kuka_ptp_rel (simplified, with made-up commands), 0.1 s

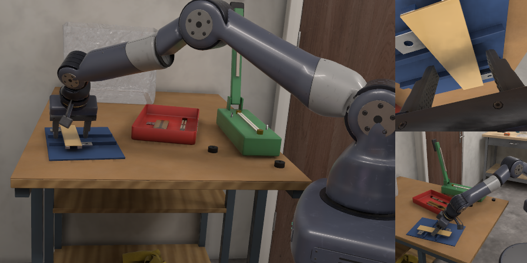R joints 4 75 33 -32 52 64, 792 -139 32, 35 -44 -83, 79 62 0, 64. Torso joints 471. Base. Camera 93 932 402, 30 -92 -26, -94 -33 8

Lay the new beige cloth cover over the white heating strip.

GRIP(34.0)
